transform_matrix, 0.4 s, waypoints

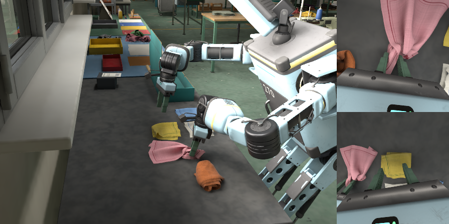R 567 -133 133, 18 3 -98, 17 -98 0, 52. L 478 91 30, 26 -6 -96, -25 -97 0, 26. Base. Camera 792 1245 710, -17 -90 -40, -98 18 2
right matrix: 0.968 0.175 0.182 0.567 0.171 -0.985 0.034 -0.133 0.185 -0.002 -0.983 0.133; gripper: 0.052
left matrix: 0.934 -0.248 0.256 0.478 -0.241 -0.969 -0.061 0.091 0.263 -0.004 -0.965 0.030; gripper: 0.026
base: 0.000 0.000 0.000

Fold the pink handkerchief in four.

left matrix: 0.922 -0.310 0.233 0.479 -0.302 -0.951 -0.067 0.094 0.242 -0.008 -0.970 0.048; gripper: 0.044
